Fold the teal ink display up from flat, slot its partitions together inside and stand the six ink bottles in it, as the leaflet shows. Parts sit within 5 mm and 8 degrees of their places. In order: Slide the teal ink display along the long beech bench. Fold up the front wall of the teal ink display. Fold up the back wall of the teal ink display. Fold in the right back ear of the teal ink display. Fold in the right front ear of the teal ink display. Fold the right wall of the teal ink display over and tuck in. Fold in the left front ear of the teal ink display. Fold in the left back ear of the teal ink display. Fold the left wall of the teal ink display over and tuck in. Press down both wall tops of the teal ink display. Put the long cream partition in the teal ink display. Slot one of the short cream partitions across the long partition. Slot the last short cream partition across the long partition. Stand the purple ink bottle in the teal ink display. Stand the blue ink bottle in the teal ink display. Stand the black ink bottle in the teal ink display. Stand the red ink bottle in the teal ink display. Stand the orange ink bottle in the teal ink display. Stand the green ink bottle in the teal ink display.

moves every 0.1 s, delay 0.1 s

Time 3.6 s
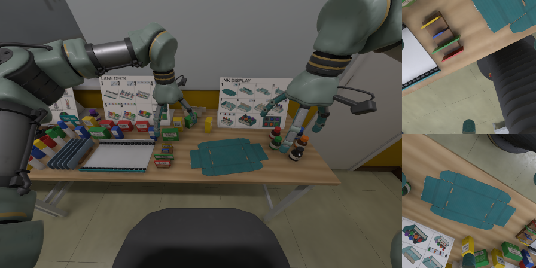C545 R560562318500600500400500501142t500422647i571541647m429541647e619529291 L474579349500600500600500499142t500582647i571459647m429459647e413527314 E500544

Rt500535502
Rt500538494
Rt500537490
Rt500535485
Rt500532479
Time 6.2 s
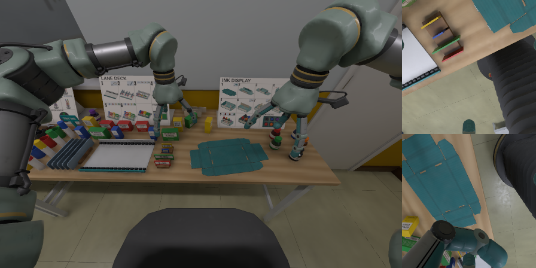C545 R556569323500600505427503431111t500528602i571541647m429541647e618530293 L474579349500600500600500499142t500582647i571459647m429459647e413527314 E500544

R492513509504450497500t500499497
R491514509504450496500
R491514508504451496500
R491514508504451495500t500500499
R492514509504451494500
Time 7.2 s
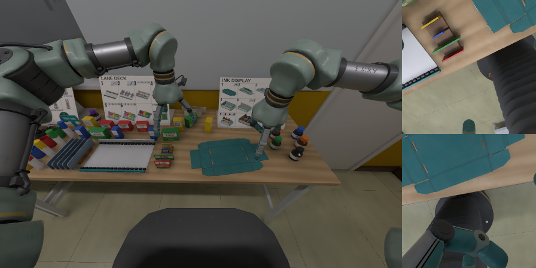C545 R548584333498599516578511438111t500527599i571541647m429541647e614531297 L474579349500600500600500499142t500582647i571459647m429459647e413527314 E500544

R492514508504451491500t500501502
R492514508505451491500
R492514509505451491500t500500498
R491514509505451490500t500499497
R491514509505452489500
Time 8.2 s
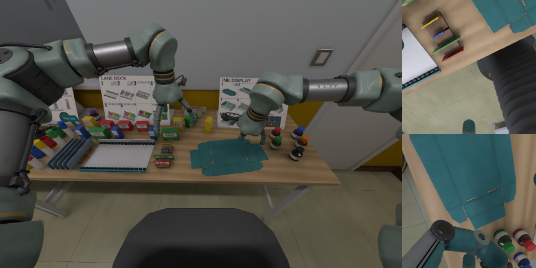C545 R541598343497597526559481578111t500527599i571541647m429541647e608531302 L474579349500600500600500499142t500582647i571459647m429459647e413527314 E500544

R492529509505455487500
R493535507505459488500t500501502
R495538504504471492500
R497539502502484496500t500501502
R499538500501494498500
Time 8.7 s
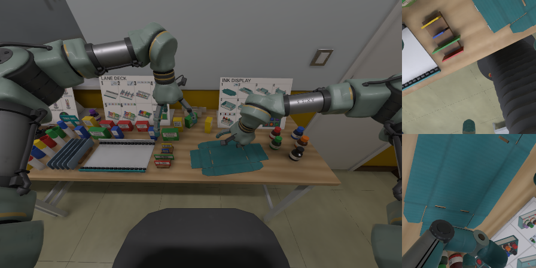C545 R538613347496595531493469595111t500528601i571541647m429541647e603535307 L474579349500600500600500499142t500582647i571459647m429459647e413527314 E500544

R500538499t500499498
R500537499t500499497
R500535499
R500523499
R500510499
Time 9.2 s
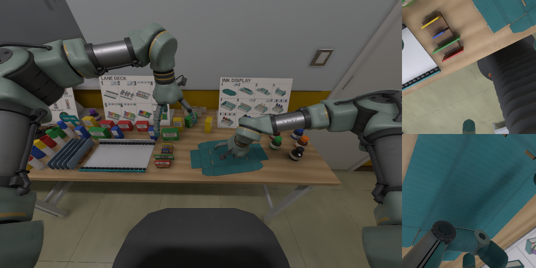C545 R538631347497595531487469594111t500527599i571541647m429541647e601546310 L474579349500600500600500499142t500582647i571459647m429459647e413527314 E500544

hold
Rt500500501
hold
R500501499
R500514499t500500501
R500527499t500501502
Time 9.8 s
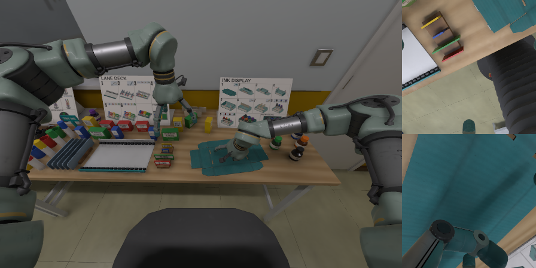C545 R538634347496595531487469594111t500528600i571541647m429541647e601549310 L474579349500600500600500499142t500582647i571459647m429459647e413527314 E500544

R500528499
R499520499500500501500
R500513499t500499498
R500511498500501500500t500499497
R499507496500506500500
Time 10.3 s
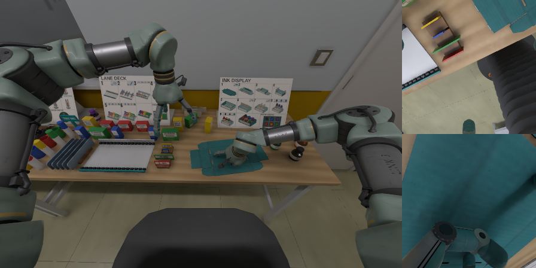C545 R538645348496595531488469594112t500528600i571541646m429542646e600556311 L474579349500600500600500499142t500582647i571459647m429459647e413527314 E500544

R499506495499512500500m501498501
R499505495498516500500i498498501m501496501
R499504494497517499500i497499501m502493502
R499504493497518499500t500500501i495500502m503492503
R500504492498519499500i493500502m504491503
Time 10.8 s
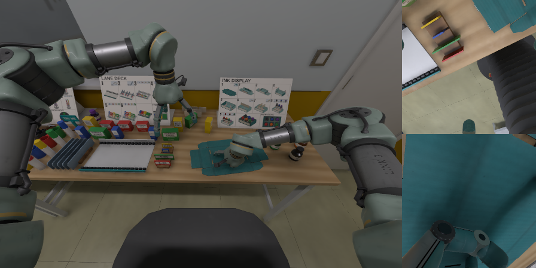C545 R537645347501595532505468595116t500527599i574542645m428546645e598558313 L474580349500600500600500499142t500582647i571459647m429459647e414527314 E500544

R500504492499519500500
R501502492499517500500
R501496494
R502489496498503500500t500501502
R502483499498498500500i497498502m502494502
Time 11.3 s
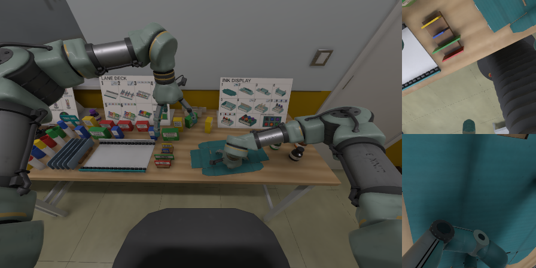C545 R537645344509595531525468591112t500527600i570543646m429542646e594559314 L474579349500600500600500499142t500582647i571459647m429459647e414527314 E500544

R501478500499496500500t500500499i498499501m502497501
R500471500
R500466499t500499498
R500463499
R500465498
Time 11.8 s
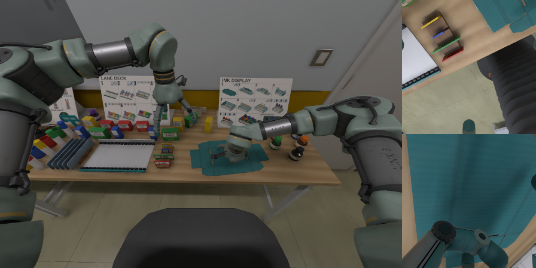C545 R537633344507595531522469592107t500528599i567541647m432538648e596551313 L474579349500600500600500499142t500582647i571459647m429459647e413527314 E500544

R500475499
hold
R500497499t500500501
hold
Rt500501502
R499501499500499500500
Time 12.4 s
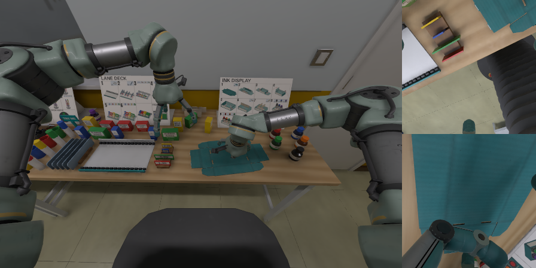C545 R537625344507595530522469592107t500527600i567541647m432537648e597544312 L474579349500600500600500499142t500582647i571459647m429459647e413527314 E500544

R499515501502496500500t500501502
R498531504504492500500t500500501
R498542505505490499500t500499498
R497541506505490499500t500499497
R498532503504493500500
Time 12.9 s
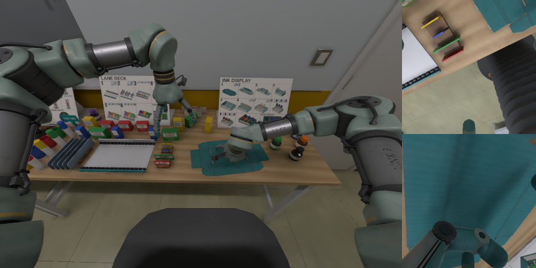C545 R536637346505594535513465593107t500528601i567541647m432537648e596551313 L474579349500600500600500499142t500582647i571459647m429459647e413527314 E500544

R498522501
R499514499
R498512499
R494509496
R488507495t500500501m503497502
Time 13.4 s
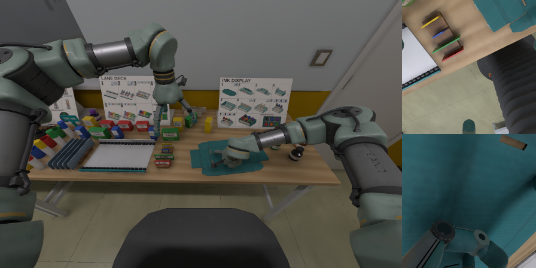C545 R535645348504592538508462592109t500527599i567542647m430540646e595558314 L474579349500600500600500499142t500582647i571459647m429459647e413527314 E500544

R483506494i501497500m506495503
R480505493t500501502i501494501m509493504
R480504491i500494502m512492506 L499499499
R479503490t500501502i498493502m513491506
R480503490t500500501i496493503m513491506
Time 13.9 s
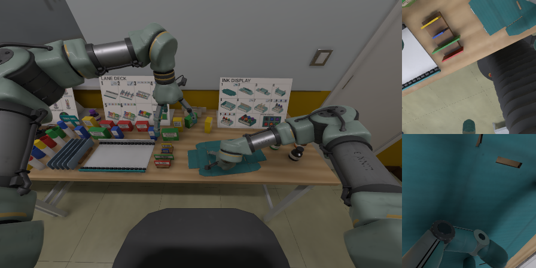C545 R528646346504592540509460591115t500528601i568546646m425544645e588560317 L474579349500600500600500499142t500582647i571459647m429459647e413527314 E500544

R481504491
R487504493
hold
hold
hold
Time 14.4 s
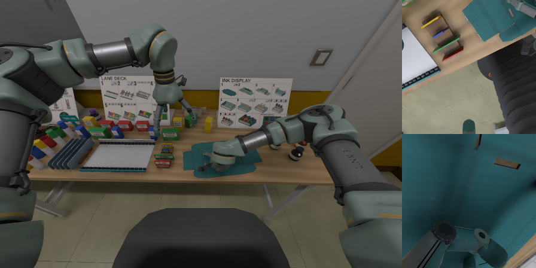C545 R522646344503592540509460591114t500528602i567546647m426544645e582560319 L474579349500600500600500499142t500582647i571459647m429459647e413527314 E500544

R493504495
R489503494
R490496494
R497489496t500500499m511491505
R501480498m509492504
R504473499t500500501m506495502
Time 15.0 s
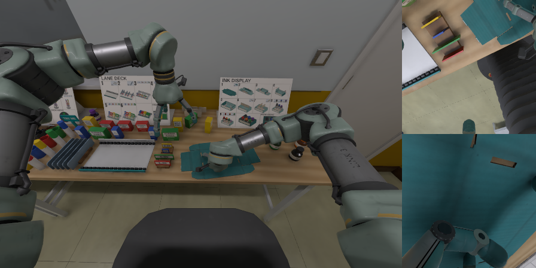C545 R519645343503592539509461592107t500528602i566541648m432540648e580559320 L474579349500600500600500499142t500582647i571459647m429459647e414527314 E500544

R503465499499500500500m503498501e507478498
R502461499t500500501e508478497
R500471499t500499497e504484498
hold
hold
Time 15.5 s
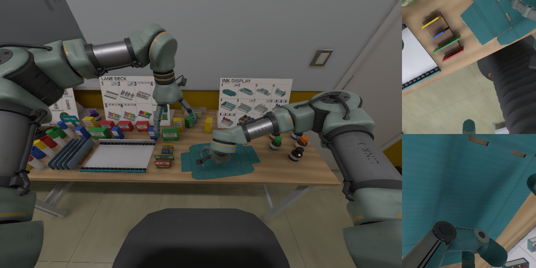C545 R520631343503593538509462592100t500528602i564539649m438535650e583550319 L474579349500600500600500499142t500582647i571459647m429459647e413527314 E500544

R500498499t500500499
hold
hold
R501488499
R501475499t500500501
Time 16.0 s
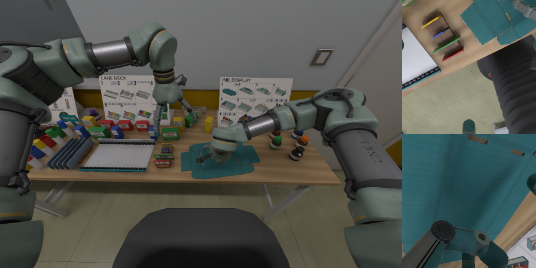C545 R520630342503593537509463592100t500528599i564539649m438534650e583549318 L474579349500600500600500499142t500582647i571459647m429459647e413527314 E500544

R501473500
R500483499t500500502
hold
Rt500501502
hold
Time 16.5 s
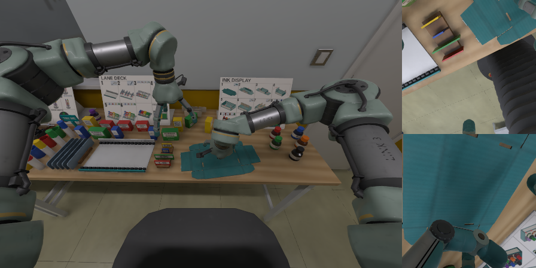C545 R521622343503593537509463592100t500528601i564539649m438534650e584543318 L474579349500600500600500499142t500582647i571459647m429459647e413527314 E500544

Rt500500498
Rt500499497
hold
R501499499
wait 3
Rt500500501 B500498501
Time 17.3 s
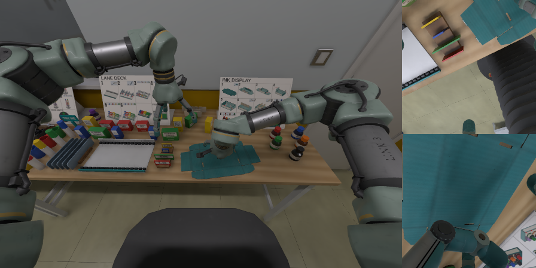C545 R521622343503593537509463592100t500527599i564539649m438534650e585543317 L474579349500600500600500499142t500582647i571459647m429459647e413527314 E500544

B502490505
Rt500500502 B506476512
Rt500501502 B509462519
B512451525
B514445528
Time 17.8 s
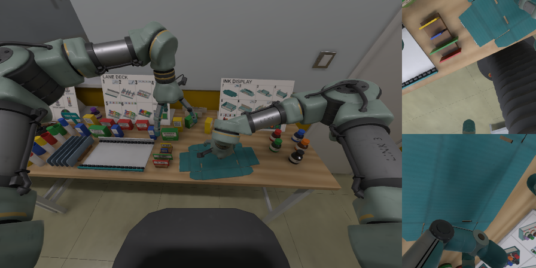C544 R522622343504593537508462592100t500528601i564539649m438534650e588543318 L475579349501600500600499499142t500582647i571459647m429459647e417527315 E500544

Rt500499498 B514443528
R498499499t500499497 B513447527
B511455523
B508467517
B504482509
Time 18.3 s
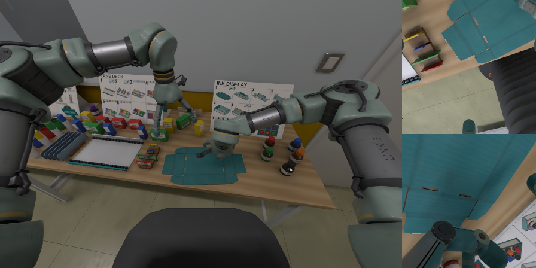C545 R520623343503593537509463592100t500527599i564539649m438534650e583543317 L473579349499600500600501499142t500582647i571459647m429459647e411527313 E500544

hold
Rt500500501
hold
Rt500500501
Rt500500501
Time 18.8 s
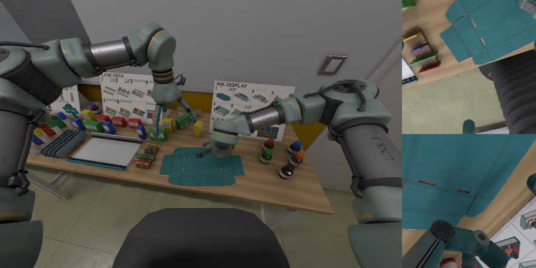C545 R521622343504593537508462592100t500528599i564539649m438534650e585543318 L474579349500600500600500499142t500582647i571459647m429459647e414527314 E500544

Rt500501502
hold
hold
Rt500499498
Rt500499497
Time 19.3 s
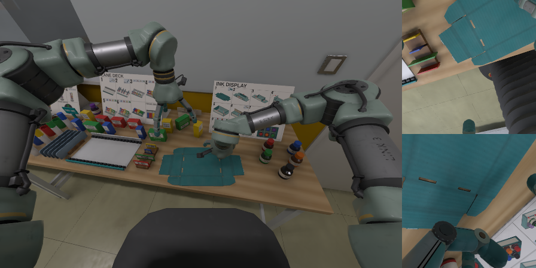C545 R521622343503593537509463592100t500528602i564539649m438534650e584543317 L474579349500600500600500499142t500582647i571459647m429459647e413527314 E500544

hold
R501496498t500490515i483489500m515492499 L501501499500497500500
R500478491498499500500t500459541i483488498m515493497 L503511500500482500500
R500461480496499500500t500425545i494494497m504499496 L505523502500466500500
R498461460491497500500t500421530i510505498m488507497 L506531503500455500500
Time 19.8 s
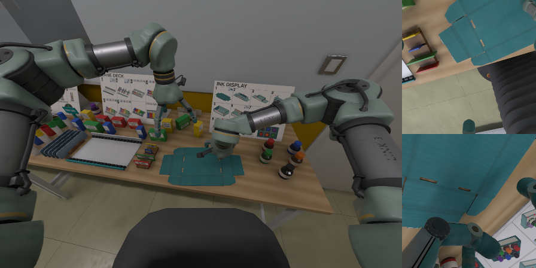C545 R521620342503593537508463593073t500516617i551531649m450528650e585542317 L474580349500600500600500506142t500582647i571459647m429459647e413528314 E500544

R498476440487496500500t500438510i520511499m479512498 L507532503500452500500
R498491430484495501500t500459499i517510499m482510499 L507532503500451500500
R499499432485495501500t500476497 L507532503501451500500
R499502454489496501500t500488498 L507532503501450500500
R499502478494498500500t500495499 L507533503500451500500e507535506
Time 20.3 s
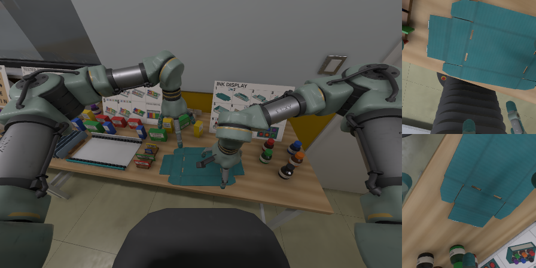C545 R520610317500598519503481598142t500422647i570540646m429541646e587535315 L477595351500600500568500573142t500582647i571459647m429459647e415541318 E500544

R499500494t500499500 L506533504500452500500e509537506
L505532503500456500500
L504521501501471500500
L502510499501487500500
hold
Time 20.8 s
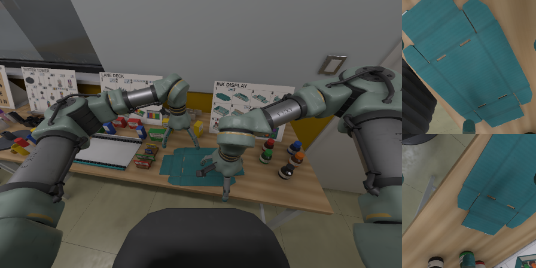C545 R520611311500599514501486599142t500418646i571541646m429541646e586536315 L480611353500600500504500600142t500582647i571459647m429459647e418556320 E500544

L500498499500500500500
hold
hold
hold
hold
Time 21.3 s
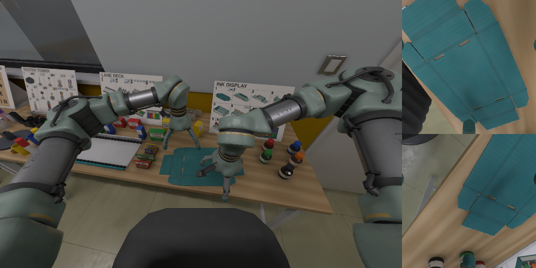C545 R520611311500599514501486599142t500418646i571541646m429541646e586536316 L480611353500600500501500600142t500582647i571459647m429459647e418557320 E500544

L500498498
L500497497
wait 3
Lt500499500
Lt500482507i493504504m507504504
L500499499t500450510i473513509m526515510
